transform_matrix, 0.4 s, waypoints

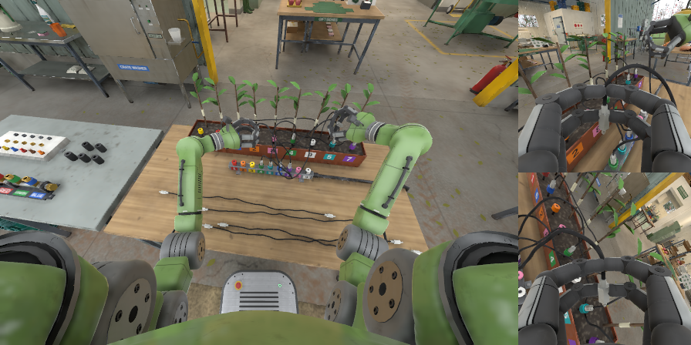R 632 -276 1102, 80 45 -39, 57 -40 71, 0, tips 18 -5 128, 18 4 129, -18 9 127, -18 -13 129. L 623 8 1070, 51 -85 -11, -86 -51 -6, 0, tips 19 8 132, 18 -6 130, -18 -11 131, -18 11 130. Base. Head 0 55. Camera 105 -1 1520, 57 0 -82, 0 -100 0
right matrix: -0.164 0.574 0.803 0.632 0.797 -0.403 0.451 -0.276 0.582 0.713 -0.391 1.102; gripper: 0.000; thumb: 0.018 -0.005 0.128; index: 0.018 0.004 0.129; middle: -0.018 0.009 0.127; ring: -0.018 -0.013 0.129
left matrix: 0.004 -0.858 0.513 0.623 -0.130 -0.510 -0.851 0.008 0.992 -0.063 -0.113 1.070; gripper: 0.000; thumb: 0.019 0.008 0.132; index: 0.018 -0.006 0.130; middle: -0.018 -0.011 0.131; ring: -0.018 0.011 0.130
base: 0.000 0.000 0.000
head: 0.001 0.958

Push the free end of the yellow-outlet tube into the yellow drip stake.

right matrix: -0.150 0.520 0.841 0.679 0.588 -0.637 0.498 -0.172 0.795 0.569 -0.210 1.114; thumb: 0.018 0.017 0.109; index: 0.018 -0.029 0.095; middle: -0.018 -0.024 0.100; ring: -0.018 0.022 0.098
left matrix: -0.006 -0.825 0.565 0.628 0.000 -0.565 -0.825 0.021 1.000 -0.005 0.003 0.981; thumb: 0.018 -0.018 0.106; index: 0.018 0.029 0.095; middle: -0.018 0.028 0.093; ring: -0.018 -0.028 0.094
